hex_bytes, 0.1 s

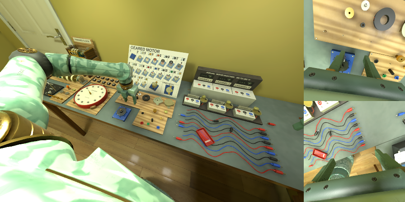R 526 298 128, 0 100 0, 87 0 -49, 110. L -133 469 421, 0 100 0, 94 0 -33, 52. Base. Camera 530, 0 74 67, 100 0 0

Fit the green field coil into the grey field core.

8008008008008008000008F388881A8027F68005E2800800800
